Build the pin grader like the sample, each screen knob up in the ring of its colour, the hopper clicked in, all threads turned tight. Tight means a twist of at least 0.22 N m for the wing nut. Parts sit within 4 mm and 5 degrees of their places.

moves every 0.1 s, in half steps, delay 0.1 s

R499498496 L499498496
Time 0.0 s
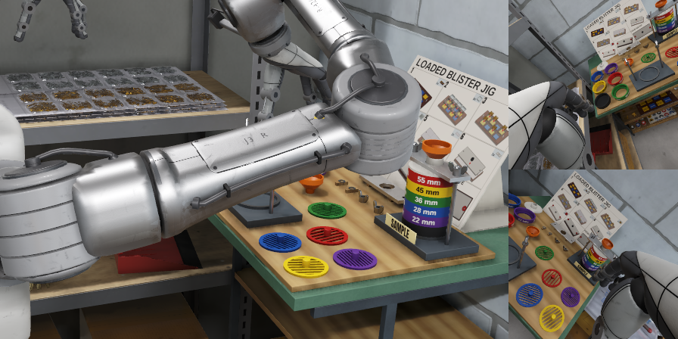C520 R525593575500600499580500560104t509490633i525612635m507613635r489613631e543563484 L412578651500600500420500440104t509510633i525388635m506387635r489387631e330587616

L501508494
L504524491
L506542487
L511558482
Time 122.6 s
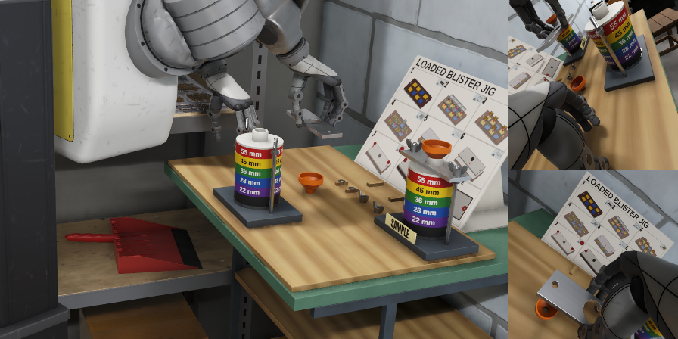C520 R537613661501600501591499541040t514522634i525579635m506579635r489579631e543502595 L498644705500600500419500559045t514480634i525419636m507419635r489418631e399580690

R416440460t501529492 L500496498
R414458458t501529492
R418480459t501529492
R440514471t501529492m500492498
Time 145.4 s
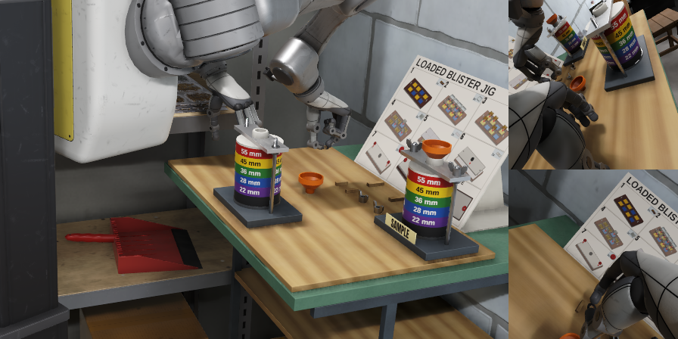C520 R547635683504600503583495556001t518539622i519564624m507548568r489546560e547533601 L498644705500600500419500559064t512489634i525409636m507409635r489408631e399580690

R422440459
R420440459e473438503
R418442459
R418442461
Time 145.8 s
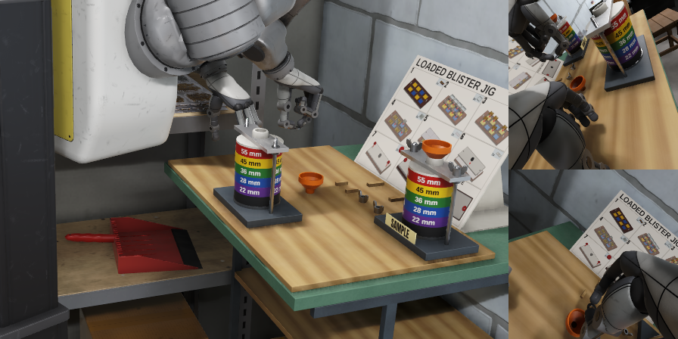C520 R530623675504600503583495556001t518539622i519564624m507548568r489546560e542518602 L498644705500600500419500559064t512489634i525409636m507409635r489408631e399580690

R422444461
R426448462
R433458465
R444468472
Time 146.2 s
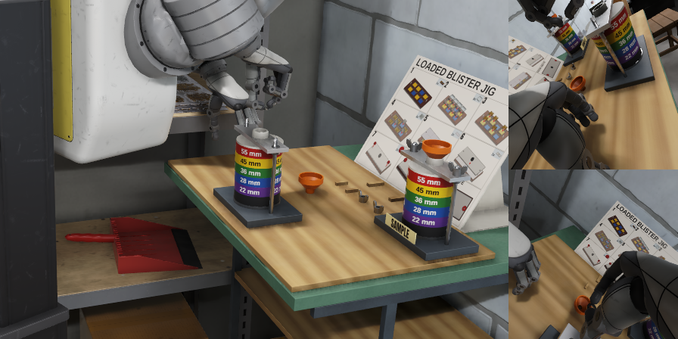C520 R514612668504600503583495556001t518539622i519564624m507548568r489546560e536508602 L498644705500600500419500559064t512489634i525409636m507409635r489408631e399580690

R461484479
R476498486
R489504492
hold
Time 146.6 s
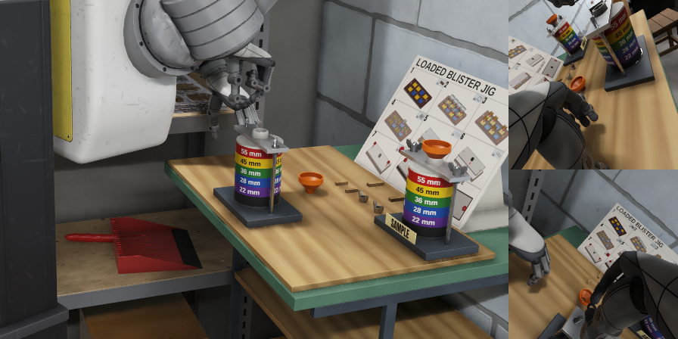C520 R508611665503600503583496556001t518539622i519564624m507548568r489546560e533506602 L498644705500600500419500559064t512489634i525409636m507409635r489408631e399580690

hold
hold
R499506496
R499518494
R501528494
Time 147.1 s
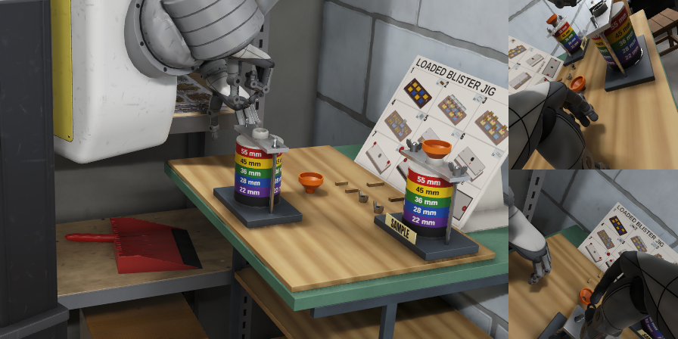C520 R508612665503600502583496556001t518539622i519564624m507548568r489546560e533507603 L498644705500600500419500559064t512489634i525409636m507409635r489408631e399580690

R501532496
R501522496
R501510496
R499504496
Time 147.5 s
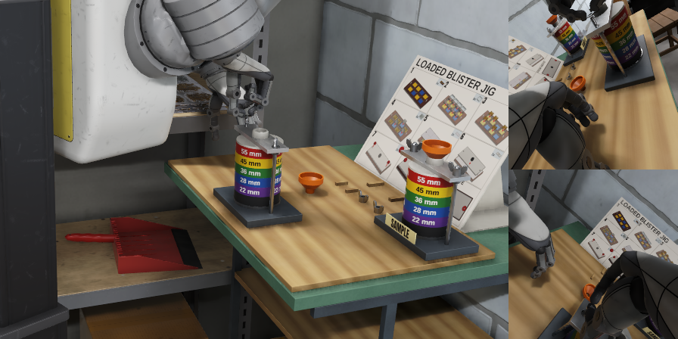C520 R508618665503600502583496556001t518539622i519564624m507548568r489546560e532511605 L498644705500600500419500559064t512489634i525409636m507409635r489408631e399580690

R499504496
R500508498
R500510498
R501510496
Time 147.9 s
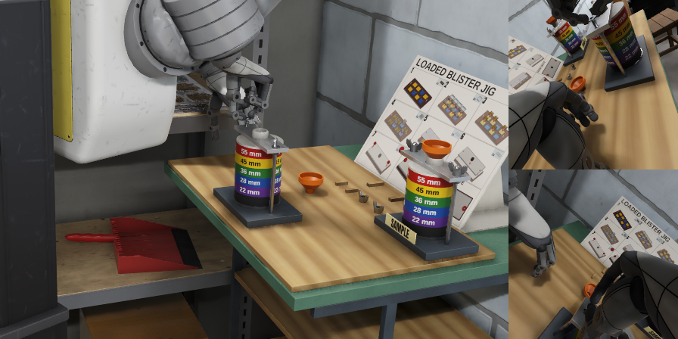C520 R508619665503600502583496556001t518539622i519564624m507548568r489546560e532512605 L498644705500600500419500559064t512489634i525409636m507409635r489408631e399580690

R499508496
R499504496
hold
hold
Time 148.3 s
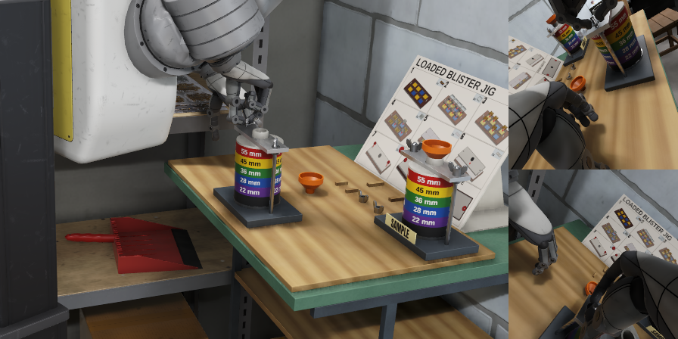C520 R508621665503600502583496556001t518539622i519564624m507548568r489546560e532513606 L498644705500600500419500559064t512489634i525409636m507409635r489408631e399580690

Rt500503499i500497499
R500500498t500499500i500499500
Ri500501500
hold
Rt500498500i500502500m500500501r500500501
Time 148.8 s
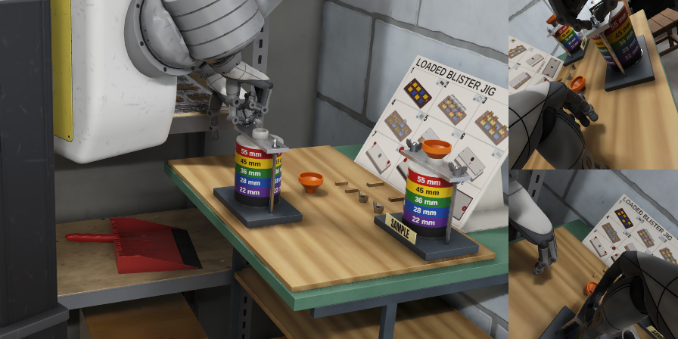C520 R508622665503600502583496556001t518538622i519563624m507548568r489546560e532514606 L498644705500600500419500559064t512489634i525409636m507409635r489408631e399580690

Rt499495500i499505500m500499506r500498505
Rt499494500i499505500m500498508r500499506
Rm500499508r500499506
Rm499500506r500499506
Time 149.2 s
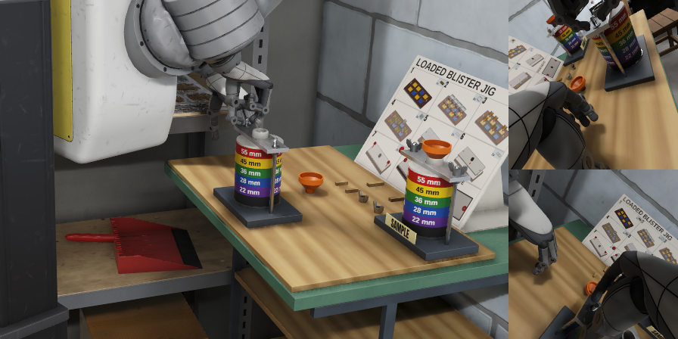C520 R508622665503600502583496556007t517534622i518568624m507547573r489544565e532514606 L498644705500600500419500559064t512489634i525409636m507409635r489408631e399580690

hold
hold
Rm500500501r500500501
R501488496r500500501
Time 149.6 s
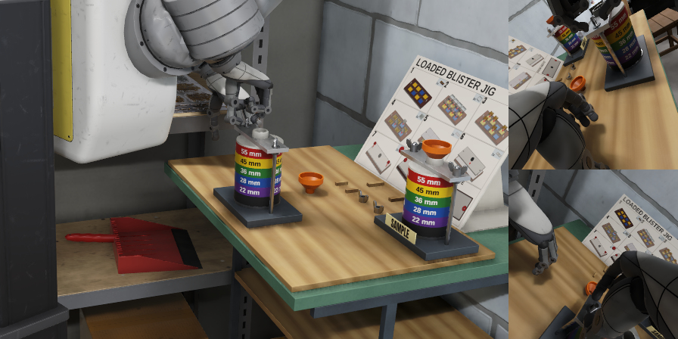C520 R508622665503600502583496556010t517532622i518570624m506547579r489543570e532514606 L498644705500600500419500559064t512489634i525409636m507409635r489408631e399580690

R501472496
R507456497500498500500
R517440497500494500500
R539446497500490500500
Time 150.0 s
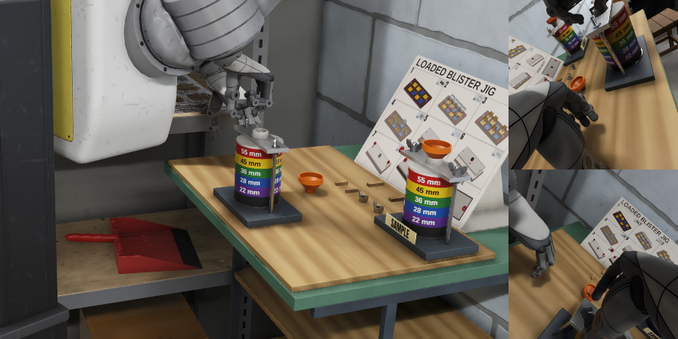C520 R509615665503600502582496557010t517532622i518570624m507546579r489543571e534507602 L498644705500600500419500559064t512489634i525409636m507409635r489408631e399580690

R569472498500488502500
R589502500498486502500
R593528501498482502500
R591544502500480502500e558532474
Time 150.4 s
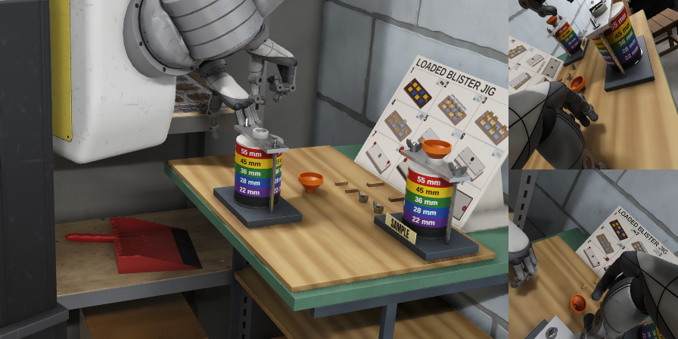C520 R524611665502600501576497565010t517532622i518570624m507546579r489543571e547507594 L498644705500600500419500559064t512489634i525409636m507409635r489408631e399580690

R587552502500480502500
R584554499500482500500
R584554497500482500500
R584554499502482500500
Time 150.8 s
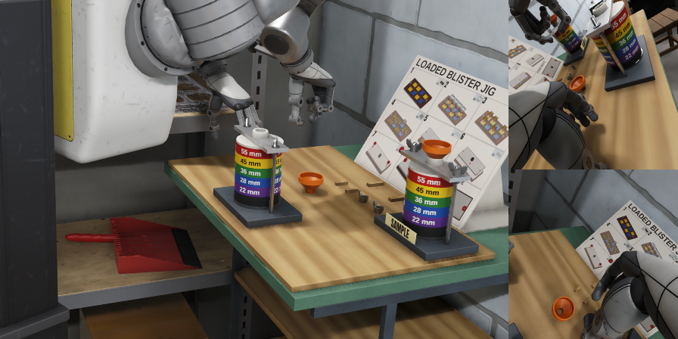C520 R543623666501600500565499576010t517532622i518570624m507546579r489543571e558515589 L498644705500600500419500559064t512489634i525409636m507409635r489408631e399580690

R586556499502482502500
R581556501500484502500
R577556500500486500500
R565552500502490500500
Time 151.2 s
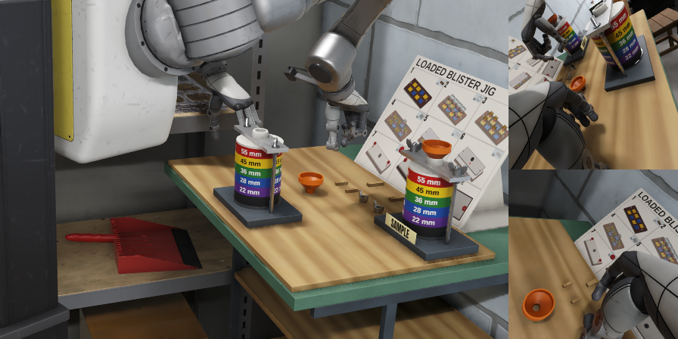C520 R561635667500600500555500583010t517532622i518570624m507546579r489543571e566526584 L498644705500600500419500559064t512489634i525409636m507409635r489408631e399580690

R553548499
R535540498
R517532497
R505520497
